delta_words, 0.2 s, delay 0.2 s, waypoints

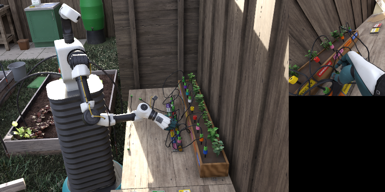R 141 975 1472, 77 53 35, 42 0 -91, 8, tips 15 30 124, 15 63 126, 6 44 75, -10 40 66, -21 39 59. Base. Camera 1066, -3 47 88, 100 6 0

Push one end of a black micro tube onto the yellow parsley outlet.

R left 1 down 3 tipaway 0 close 8t500507500i501490500m500500500r500500500l500500500 B500501500
